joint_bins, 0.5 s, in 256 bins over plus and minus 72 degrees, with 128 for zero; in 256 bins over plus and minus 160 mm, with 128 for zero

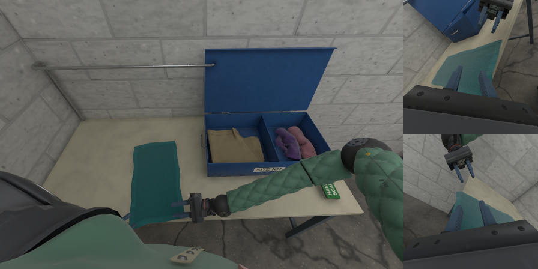R joints 69 13 -135 109 65 25 118, 313 221 97, -36 91 -18, 59 37 71, 38. L joints -9 81 -87 127 86 67 78, 210 372 98, 89 -32 -31, -44 -49 -75, 39. Torso joints 926. Base. Head 20 49. Camera 132 33 862, 62 22 -76, 34 -94 0

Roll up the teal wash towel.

129 127 130 128 131 121 148 89 134 136 130 126 112 106 163 91 128 128 128 128 128 128
